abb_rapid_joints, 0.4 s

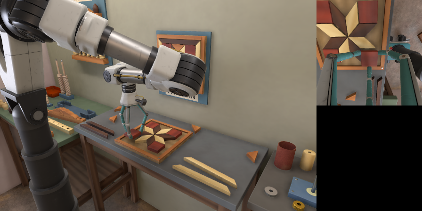R joints 54 50 -94 133 51 -84 -64, 354 -135 51, 0 1 -100, -87 50 0, 59, tips 0 -36 199, 32 18 199, -31 18 199. Torso joints 495. Base. Camera -253 -787 563, 71 58 -40, 62 -78 -4
MoveAbsJ [53.6,50.1,-93.9,133.3,50.7,-83.7,-63.6], vmax, fine, tool0;
g_MoveTo 59.5;
Set_thumb [0.0,-36.3,199.2];
Set_index [31.7,18.3,199.2];
Set_middle [-30.6,18.3,199.5];
Set_torso [495.4];
Set_base [0.0,0.0,0.0];

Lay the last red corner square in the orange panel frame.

MoveAbsJ [52.9,49.9,-94.1,132.1,49.9,-82.7,-63.7], vmax, fine, tool0;
g_MoveTo 44.5;
Set_thumb [0.0,-30.0,198.3];
Set_index [25.3,11.8,197.5];
Set_middle [-26.3,14.9,198.0];
Set_base [0.0,-0.1,0.0];
